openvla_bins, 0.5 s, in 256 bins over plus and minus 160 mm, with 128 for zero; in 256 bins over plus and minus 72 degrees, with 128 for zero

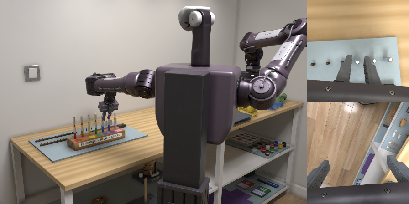R 485 -31 1540, 0 97 24, -92 -10 38, 110. L -290 98 1905, -23 78 58, 86 -12 50, 22. Base. Camera 621, 0 -97 -24

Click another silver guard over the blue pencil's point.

128 128 128 128 128 128 255 128 152 134 128 128 128 52 128 128 128
